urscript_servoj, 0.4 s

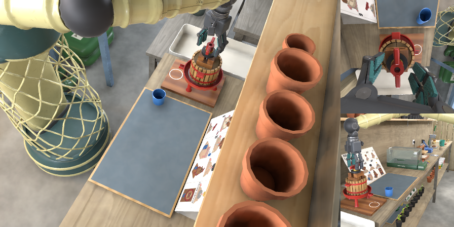R joints 106 -7 69 72 -66 -74 -8, 736 313 254, -1 0 -100, -98 17 1, 73. Torso joints 776. Base. Camera 962 -488 1010, -22 49 -84, 86 51 8
servoj([1.8544, -0.1278, 1.1958, 1.2490, -1.1494, -1.2896, -0.1348])
rq_move(89)
set_torso([0.776])
set_base([0.000, 0.000, 0.0000])

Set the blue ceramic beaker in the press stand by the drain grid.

servoj([1.8631, -0.1274, 1.2003, 1.2448, -1.1357, -1.3049, -0.1446])
rq_move(83)
set_base([0.000, 0.000, -0.0003])
